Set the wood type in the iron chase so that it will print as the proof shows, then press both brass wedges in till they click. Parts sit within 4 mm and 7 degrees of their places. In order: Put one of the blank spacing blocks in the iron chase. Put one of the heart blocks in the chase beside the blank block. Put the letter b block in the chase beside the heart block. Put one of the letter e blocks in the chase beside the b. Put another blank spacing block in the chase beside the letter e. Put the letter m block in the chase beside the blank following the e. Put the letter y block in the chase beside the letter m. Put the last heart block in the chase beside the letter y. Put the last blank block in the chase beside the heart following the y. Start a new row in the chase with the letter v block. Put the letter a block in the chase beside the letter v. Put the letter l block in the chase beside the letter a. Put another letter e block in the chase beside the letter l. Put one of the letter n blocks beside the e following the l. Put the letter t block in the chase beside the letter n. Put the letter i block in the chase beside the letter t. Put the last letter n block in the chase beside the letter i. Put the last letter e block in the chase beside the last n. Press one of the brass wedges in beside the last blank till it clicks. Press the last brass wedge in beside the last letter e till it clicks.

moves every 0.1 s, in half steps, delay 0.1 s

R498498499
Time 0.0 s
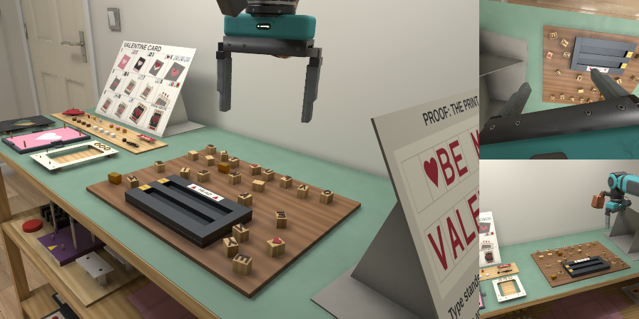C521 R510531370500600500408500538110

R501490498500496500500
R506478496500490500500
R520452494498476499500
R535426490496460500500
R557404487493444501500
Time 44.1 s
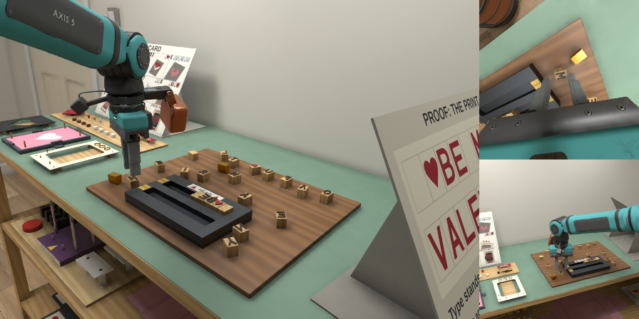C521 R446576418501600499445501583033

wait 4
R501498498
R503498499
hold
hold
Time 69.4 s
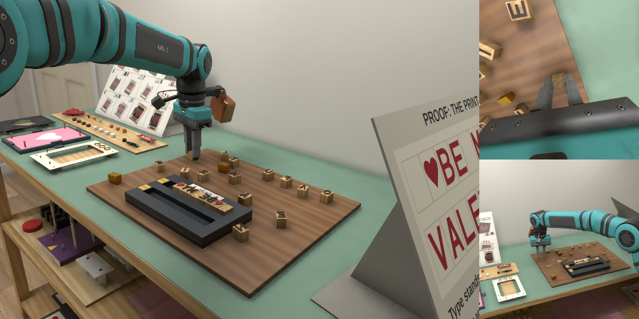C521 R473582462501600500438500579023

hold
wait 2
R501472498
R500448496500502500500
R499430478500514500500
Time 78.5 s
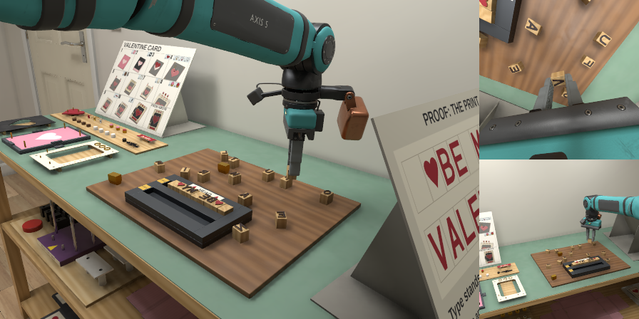C521 R528568407500600500495500600023

R412496438500356500500
R412498438500356500500
R412498438500354500500
R414496438500354500500
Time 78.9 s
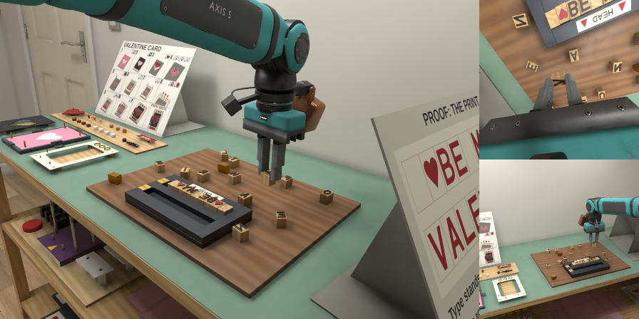C521 R517568400500600500436500577023

R414496438500354500500
R414496438500356500500
R414498438500356500500
R412502438497356501500
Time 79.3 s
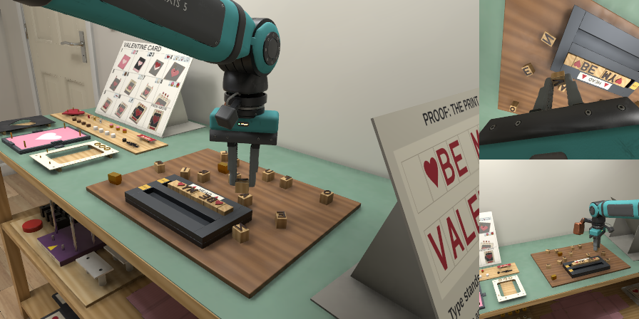C521 R504568391501600500401501511023

R417506437497360501500
R431518449497384501500
R448528461499412502500
R469536477499448502500
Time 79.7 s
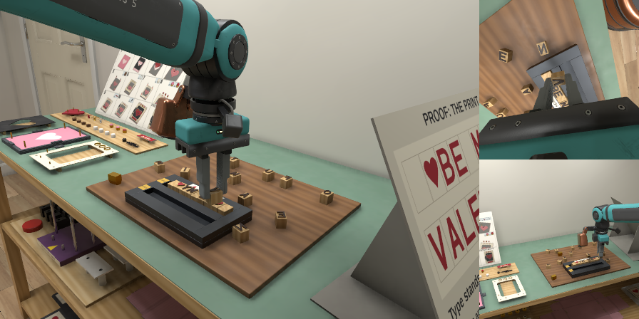C521 R491569381501600500422501438023

R484538488
R494528495500490500500
hold
hold
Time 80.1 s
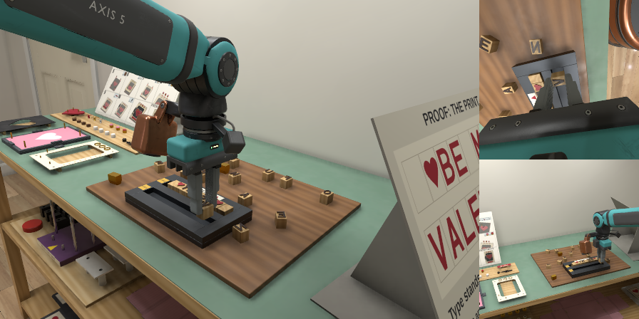C521 R488575379500600500433500426023

hold
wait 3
R498500499
R501502498
R501506498
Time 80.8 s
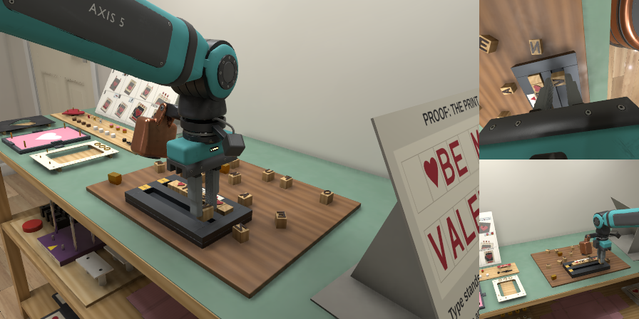C521 R488575379500600500433500425023

R501510498
R501514498
R501514498
R501514498
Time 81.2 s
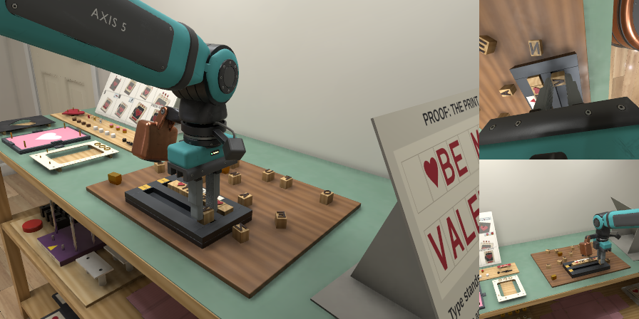C521 R488577379500600500433500425023

R502512496
R502508496
hold
hold
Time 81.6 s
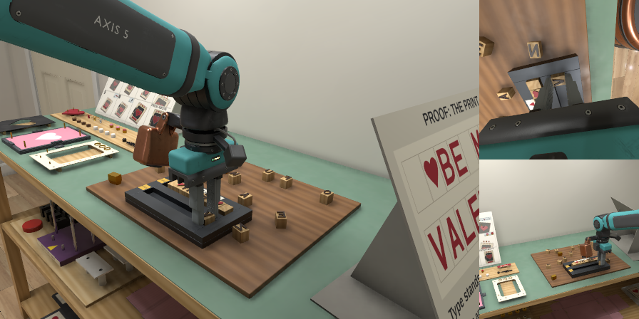C521 R489579379500600500433500425023

R499498497
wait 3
R498498499500500500510
hold
hold
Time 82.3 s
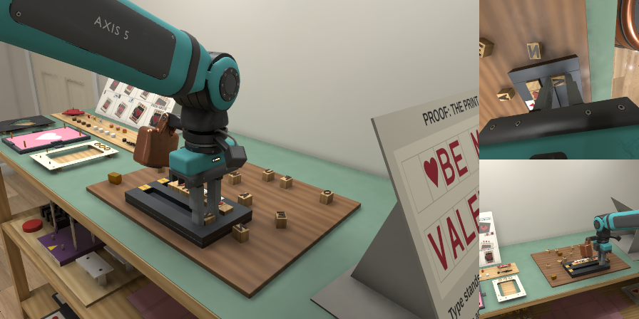C521 R489580378500600500433500425032

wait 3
R501482498
R502466501
R508458512
R518460528500502500500
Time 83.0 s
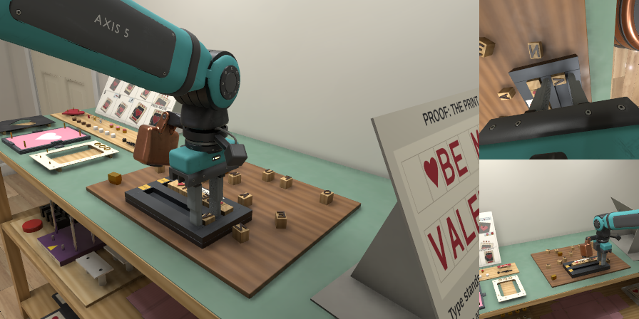C521 R489578378500600500433500425033

R539470560500506500500
R559478587500508500500
R573488609500510500500
R577500615500512500500
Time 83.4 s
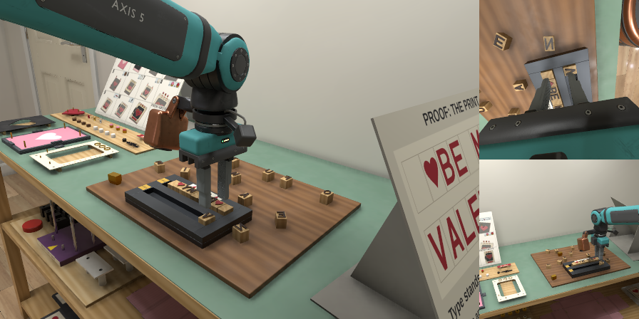C521 R493573385500600500432500427033

R565514598
R548526573501508498500
R527522541
R513514519
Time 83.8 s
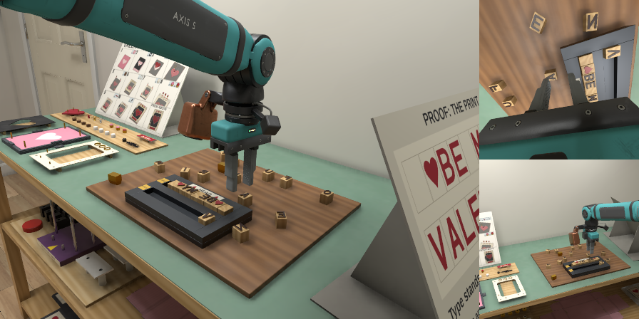C521 R504574401500600499428499430033

hold
hold
hold
hold
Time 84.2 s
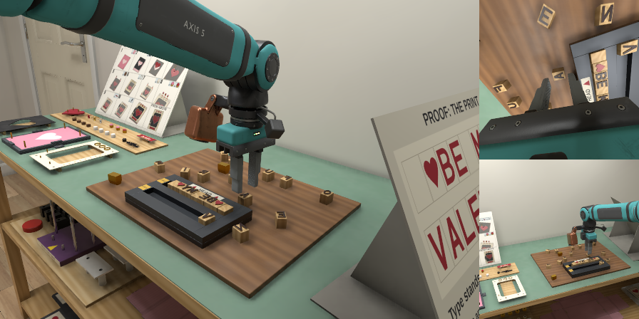C521 R506576403500600500427500431033

R498512499
R497526501
R497532501
R498528499
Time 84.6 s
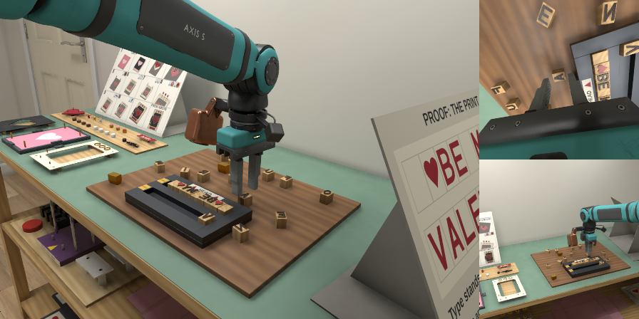C521 R506579403500600500427500431033

R498516499
hold
hold
R498500499500498500467
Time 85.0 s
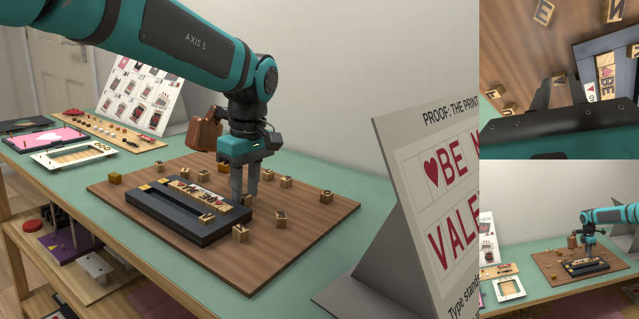C521 R506582404500600500427500431033

hold
hold
hold
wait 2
R499472497
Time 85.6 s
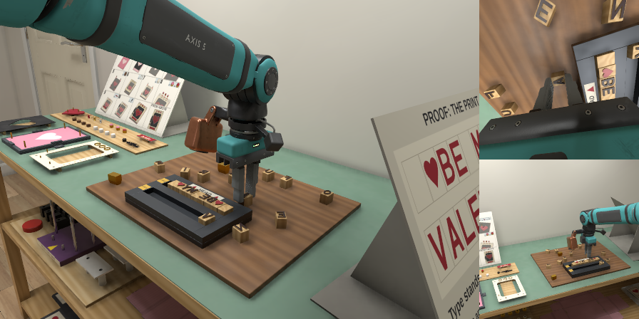C521 R506582404500600500428500431023

R495450496
R486432487
R473432472502498501500
R447446447500494500500
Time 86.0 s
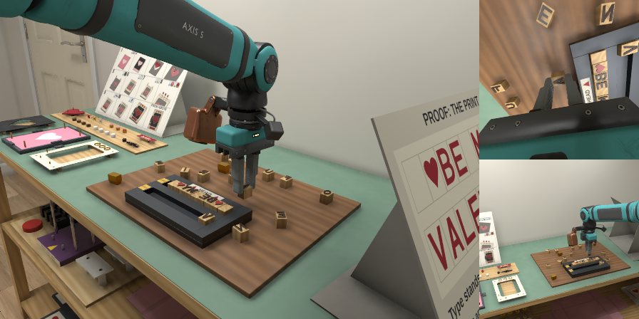C521 R505576403500600500428500431023

R426458422500492500500
R407474405500490500500
R403490400500490500500
R417506413
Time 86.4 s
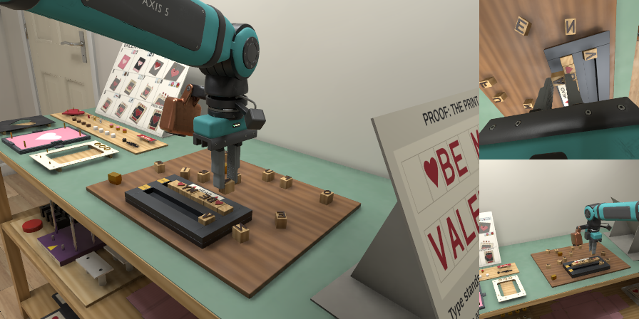C521 R495570392501600500431501428023

R437518436499494502500
R461526460499496502500
R481532480
R493526492
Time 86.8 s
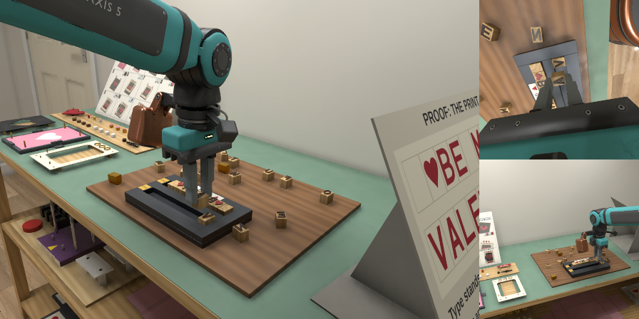C521 R485572383500600500433500426023

R497516497
hold
hold
hold
hold
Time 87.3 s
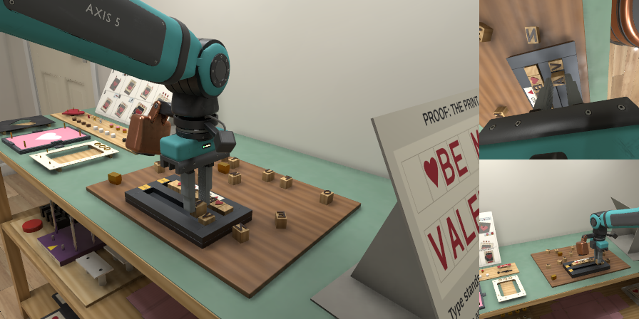C521 R485575382500600500434500425023

hold
R499502497500498500500
R501506498
R502512496
R501514498
R499514497
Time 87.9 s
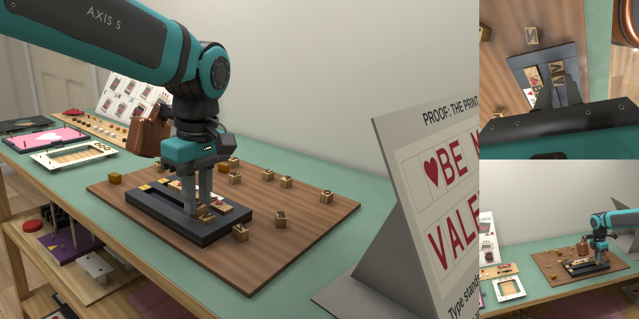C521 R485577382500600500434500425023

R499514497
R502510496
R503508495
hold
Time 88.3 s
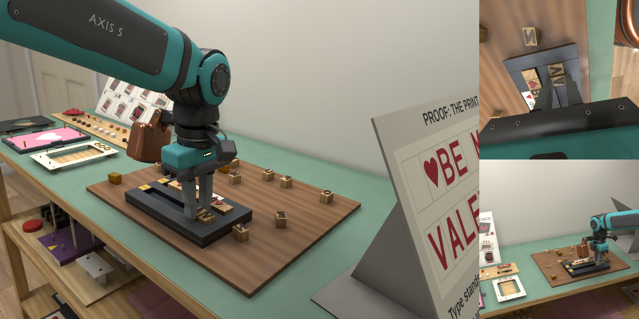C521 R485579382500600500434500425023

hold
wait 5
R501500498
hold
hold
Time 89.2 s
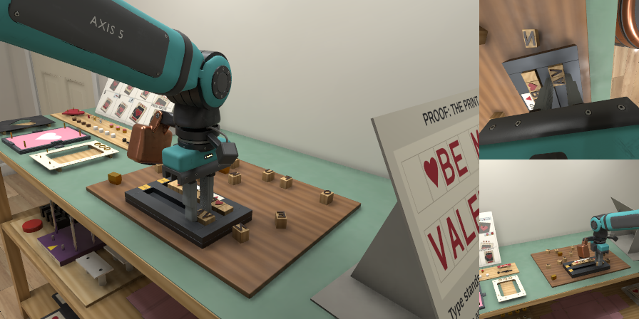C521 R485579381500600500434500425023

R501500498501500498510
hold
hold
R498496499500500500500
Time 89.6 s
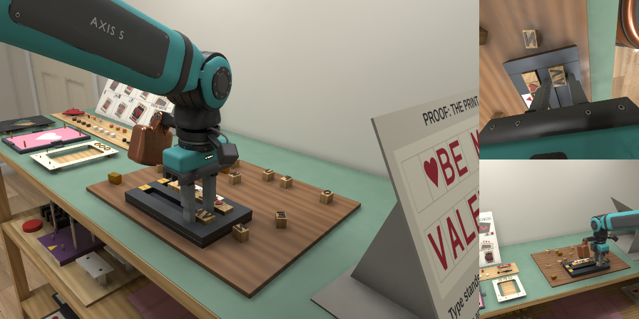C521 R486580381500600500434500425033

hold
hold
hold
R499482497
R497466501
